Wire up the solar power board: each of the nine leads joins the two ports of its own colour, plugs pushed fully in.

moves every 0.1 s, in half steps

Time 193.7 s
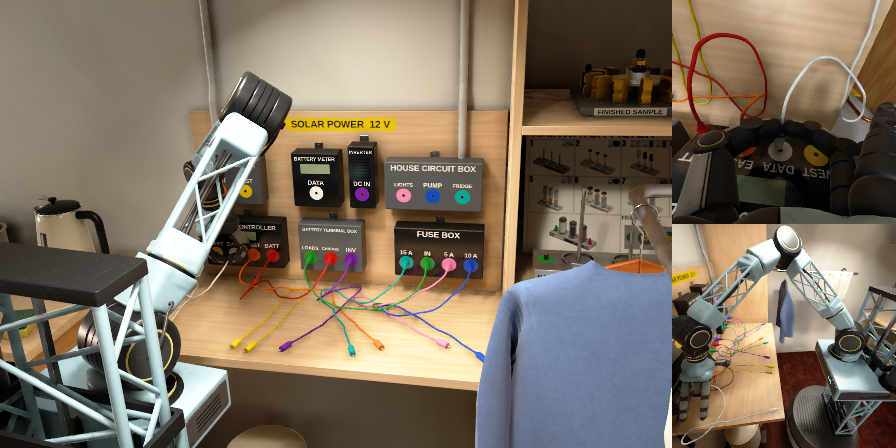C521 R418685673510598515402507519000t500486658i530620661m500508661r470617664e460562574

R502502496
R499502488r500501499
R496502478
R493506471
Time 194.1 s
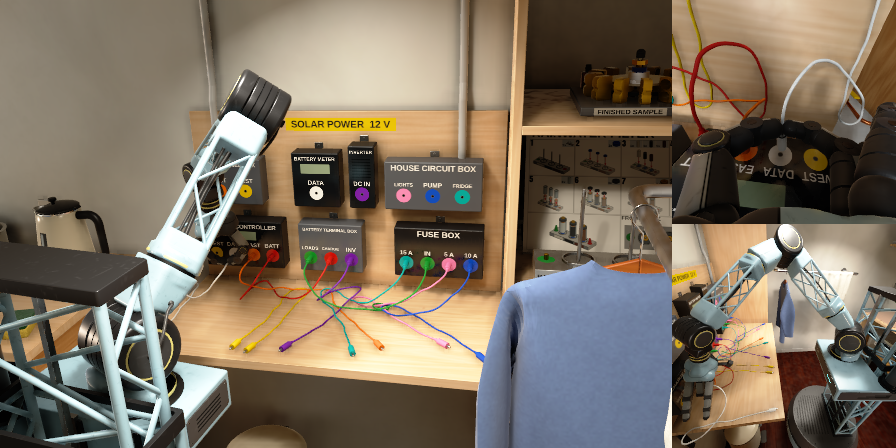C521 R417686671510598515402507519000t500486658i530620661m500507661r470618662e460561573

R493506471r500499501
R494506477i500499501r500498502
R497504486r500497502
R499504492
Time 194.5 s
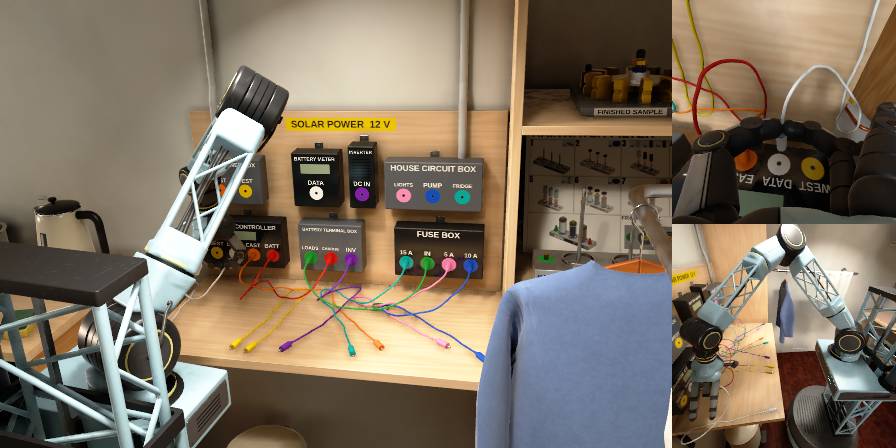C521 R416687666510598515402507519000t500486658i530620662m500507661r470615664e459559571

R500502496
hold
hold
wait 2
R503492510
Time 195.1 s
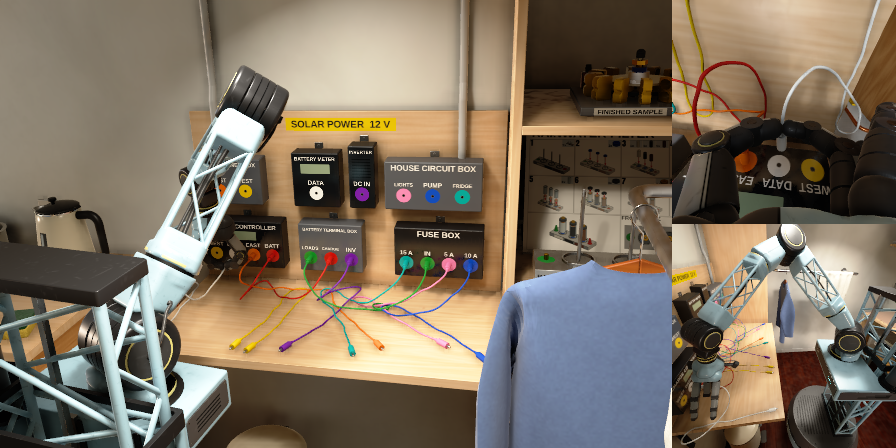C521 R416687666510598515402507519000t500486658i530619662m500507661r470615665e459559571

R506488521502498500500e507508505
R507488525e507510509
R506496523e505510512
R504498520e501510512
